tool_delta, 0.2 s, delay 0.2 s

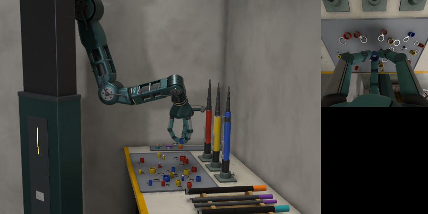R 94 415 1630, 4 100 1, -37 3 -93, 17, tips 0 -16 152, 14 8 151, -15 9 151. Base. Camera 548, 0 17 99, 100 -1 0

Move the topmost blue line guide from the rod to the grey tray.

R461494587497496494485t500507498i491495496m509495496 B500500500
